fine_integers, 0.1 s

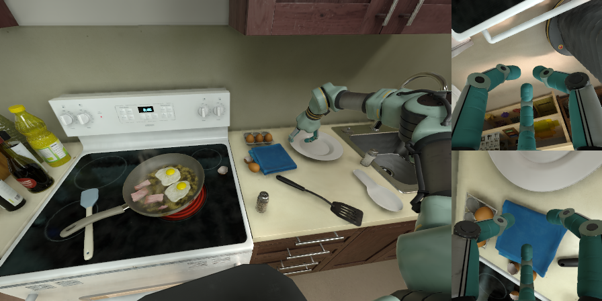R 641 -504 193, 36 -11 -93, -89 25 -37, 52, tips 0 -27 147, 32 19 147, -33 19 147. L 300 388 283, 0 -1 -100, 0 -100 1, 20, tips 0 18 147, 15 -9 147, -15 -9 147. Base. Head -15 40. Camera 108 -12 649, 74 -21 -64, -27 -96 1
64127,-50406,19284,-17364,23046,-4549,5192,0,-2657,14663,3217,1878,14661,-3294,1907,14666,29970,38770,28348,31323,13,27,1950,0,1776,14665,1533,-884,14658,-1543,-887,14673,0,0,0,-2693,6977

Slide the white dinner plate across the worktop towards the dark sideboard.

64021,-50905,19068,-17337,23041,-4504,5189,0,-2657,14667,3235,1866,14691,-3294,1914,14660,29895,38270,28573,31367,-5,39,1933,0,1728,14609,1534,-869,14695,-1544,-872,14709,-245,-3611,78,-2698,6965
